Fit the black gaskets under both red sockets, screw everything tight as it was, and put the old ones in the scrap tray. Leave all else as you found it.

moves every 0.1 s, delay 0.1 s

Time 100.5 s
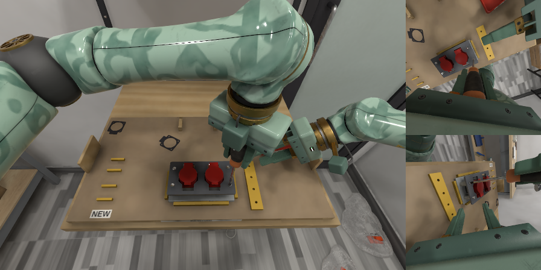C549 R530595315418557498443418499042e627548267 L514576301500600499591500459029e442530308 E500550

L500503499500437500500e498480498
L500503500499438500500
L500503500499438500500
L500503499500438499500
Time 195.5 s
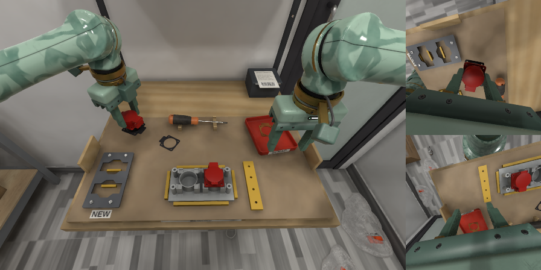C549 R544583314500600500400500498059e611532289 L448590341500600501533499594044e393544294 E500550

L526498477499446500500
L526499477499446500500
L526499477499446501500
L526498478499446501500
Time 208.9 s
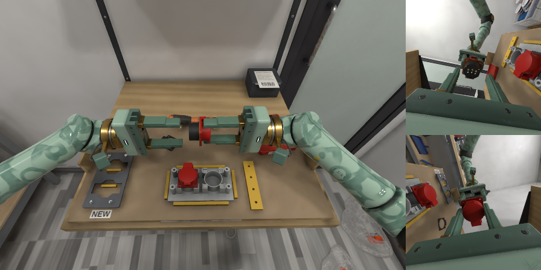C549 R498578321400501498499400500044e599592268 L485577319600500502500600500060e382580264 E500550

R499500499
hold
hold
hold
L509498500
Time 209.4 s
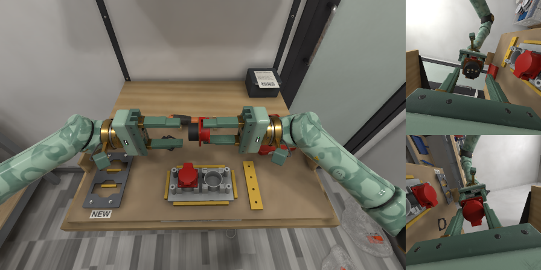C549 R497578320400501498499400500044e599592268 L485577319600500502500600500060e382580264 E500550

L517498501500501500500e513510507
L519498501e514511508
L516499501
L514499500
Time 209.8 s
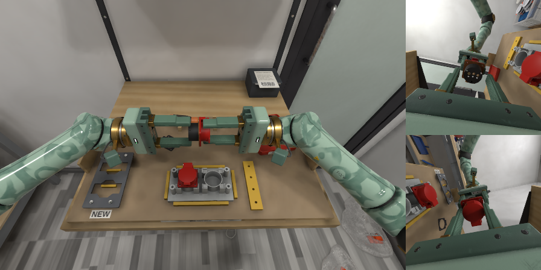C549 R497578320400501498499400500044e599592268 L491576320600500501500600500060e385583266 E500550

L512499500
L508499500
hold
L500500499
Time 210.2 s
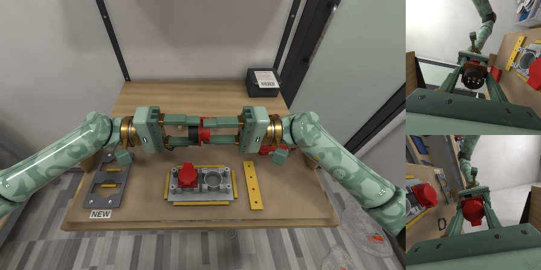C549 R497577320400501498499400500044e599592268 L496576320600500501500600500060e388584269 E500550

L499500499500500500485
hold
hold
hold
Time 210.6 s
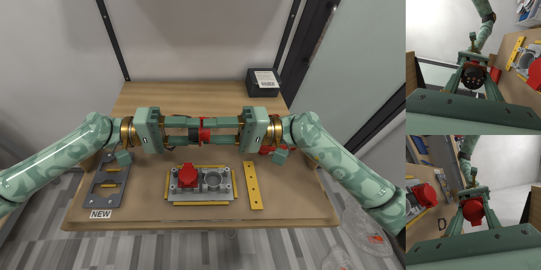C549 R497577320400501498499400500044e599592268 L496576320600500501500600500049e388584269 E500550

hold
L500499500500499500493
hold
L500499500500500500504
hold
R500500499
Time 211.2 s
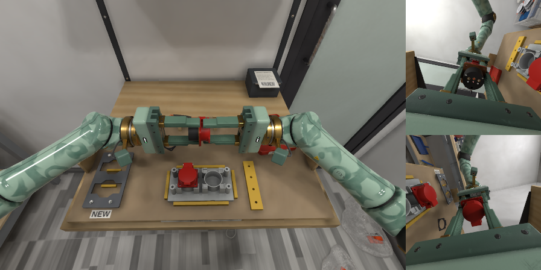C549 R497577320400500498500400500044e599592268 L496576320600500501500600500049e388583269 E500550

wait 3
L495500500
L490500500
L486499500
L485499500
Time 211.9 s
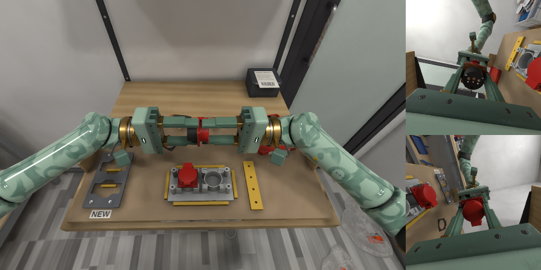C549 R496578320400501498499400500044e599592269 L495576320600500501500600500049e388583269 E500550

hold
L492500502500499500510
L496500501500499500508
hold
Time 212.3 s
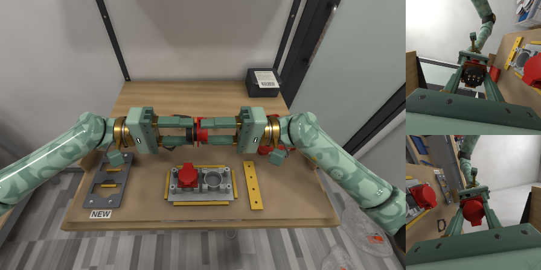C549 R497578320400501498499400500044e599592268 L492576320600500502500600500058e386583267 E500550

hold
L501500499
L507500500
L511500500
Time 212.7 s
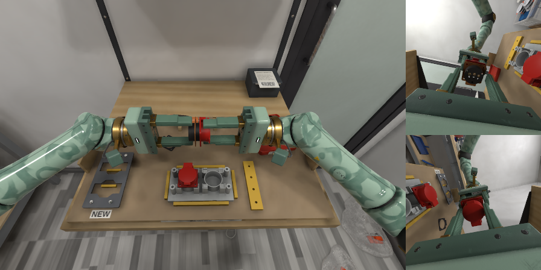C549 R497578320400501498499400500044e599592268 L491576320600500502500600500057e386583267 E500550

L509499500
hold
hold
hold
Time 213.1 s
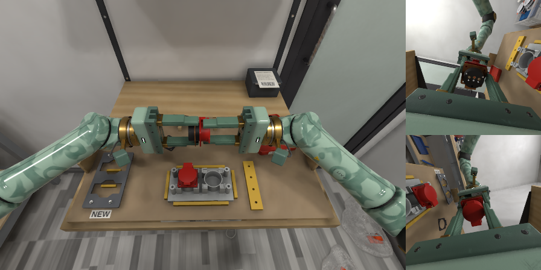C549 R497578320400501498499400500044e599592268 L495576320600500502500600500057e388584269 E500550

L500500499500500500485
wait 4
L500500500500500500490
L498500499
L495500499
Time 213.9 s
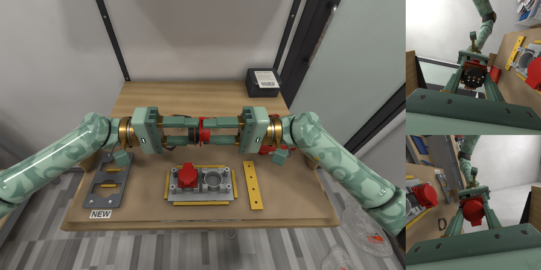C549 R497578320400501498499400500044e599592268 L495576320600500502500600500049e388584268 E500550

L492499499
L489499500
L487500500
L486500500
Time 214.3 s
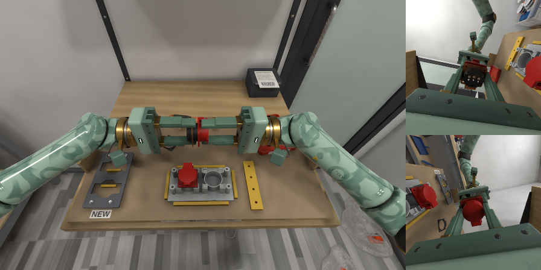C549 R496577320400501498499400500044e599592269 L493576320600499502501600500049e387583267 E500550

L485500500
L483500500
L485499501
hold
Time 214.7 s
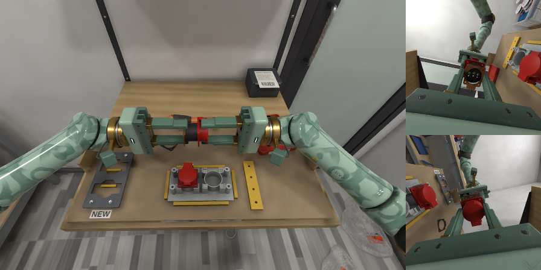C549 R496577320400500498500400500044e599592269 L488576319600500502500600500041e384582265 E500550

L498500499500500500503
L500500500
hold
hold
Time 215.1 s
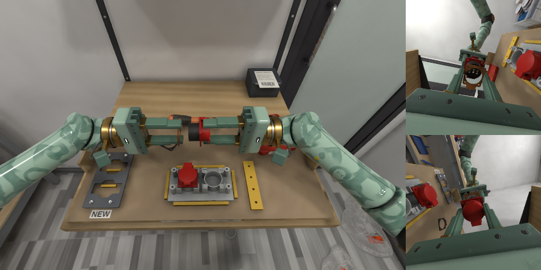C549 R497578320400501498499400500044e599592268 L486576320600500502500600500042e383582264 E500550

R510499497500500492500 L500499499500500500490
R522498494500500483500 L500499499500500500490
R535496491501500475500 L501499499500500500495
R542495489501499469500
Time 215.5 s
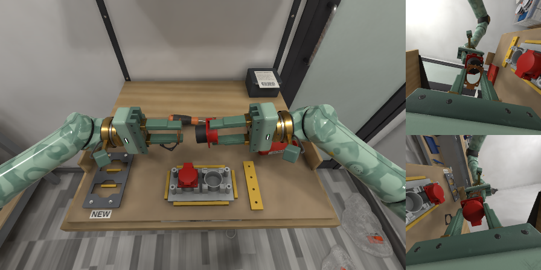C549 R503577319401517498483401500044e606586269 L486576320600500502500600500033e383582264 E500550

R547494488500499465500
R550494488500500464500 L498500500
R553494488500500464500 L491500500500500501500e498501495
R554493488500500463500 L487500501500500503500e497500494
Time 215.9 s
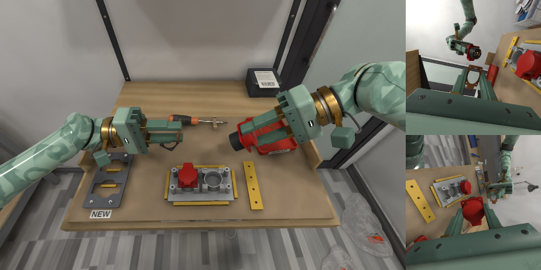C549 R526574314425567499433425499044e623556271 L484576320600500502500600500029e383582263 E500550

R554492487500499463500 L501502506500500509500
R555490488500499463500 L521504512500500515500
R555489489500499464500 L539505517500500520500
R552489490500500466500 L547505518500500522500
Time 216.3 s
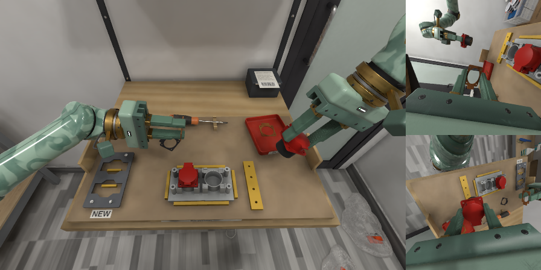C549 R549571309468595499405468499044e625540272 L491578324598519502481598499029e386577273 E500550

R543490491500500471500 L550504518500500523500
R531492494500499479500 L549504519500499524500
R517495497500499488500 L549505519500499524500
L549505519500499523500
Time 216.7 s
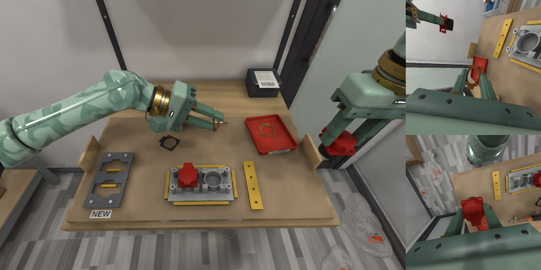C549 R562568306498600500400498499044e625533273 L510580331588547501453588499029e397567290 E500550

L548507518501499522500
L547511518501500519500
L545520517500500513500
L541529515500500508500
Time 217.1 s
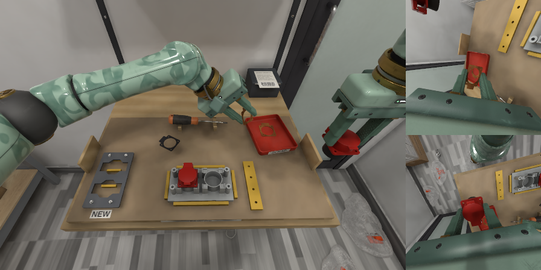C549 R563568306500600500400500498044e624531273 L532586340571571501429571499029e429552307 E500550

L538535514
L536535513
R500499499 L530530511501499500500
L521522508
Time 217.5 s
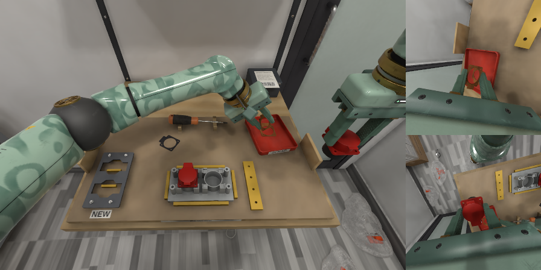C550 R563567306500600500400500498044e624531273 L545598345568573500427568499029e445556306 E500550

L511512504
L504504501
hold
hold
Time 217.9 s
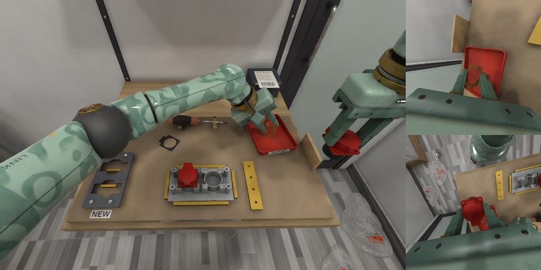C549 R563567306500600500400500498044e624531273 L550603347568573501427568498029e454559303 E500550

L501506499
L501512500
L501515500
L500514500
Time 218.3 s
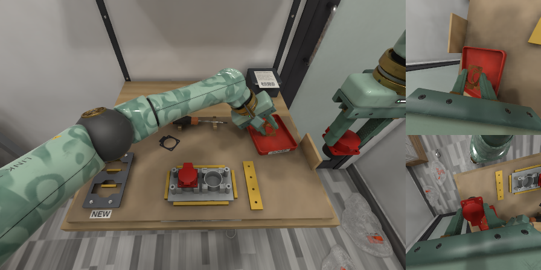C549 R563567306500600500400500498044e624532273 L550607347568573501427568498029e455561302 E500550

L500509499
L499503499500500500533
hold
hold
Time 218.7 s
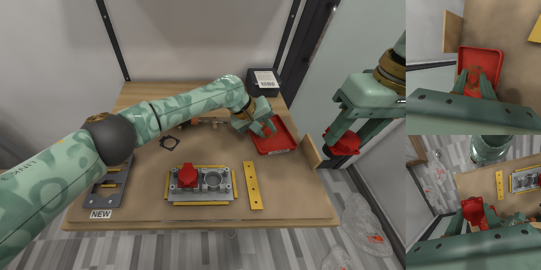C549 R563567306500600500400500498044e624531273 L550609347568573501427568498029e455562302 E500550

L500499500
hold
hold
hold
hold
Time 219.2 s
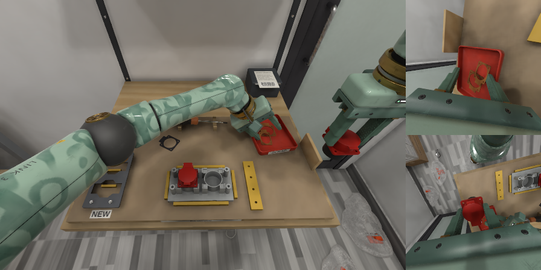C549 R563567306500600500400500498044e624532273 L550609347568573501427568498062e456562302 E500550

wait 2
L500498499
L500488499
L499475500
L496465499
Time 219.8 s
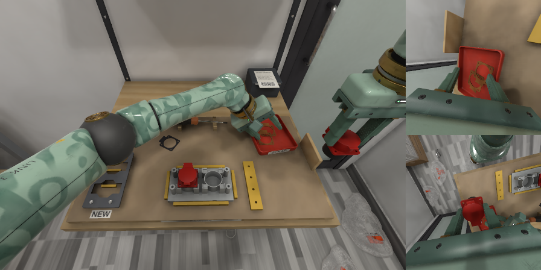C550 R563567306500600500400500498044e624531273 L550606347568573501427568498062e454560303 E500550

L489462497500500502500e482477510
L474469492500500504500e468478511
L459480487500500506500e456482509
L450487484500500507500
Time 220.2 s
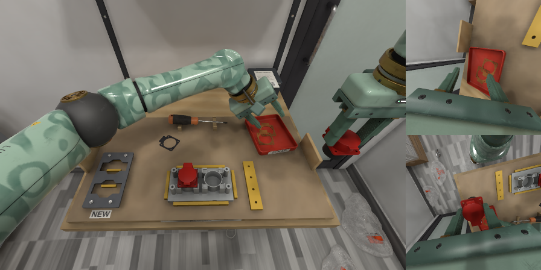C549 R563567306500600500400500498044e624532273 L542592345565576502424565498062e441551307 E500550

L447490483499501508500
L447492483499501509500
L447492483499500509500
L447492483499500509500
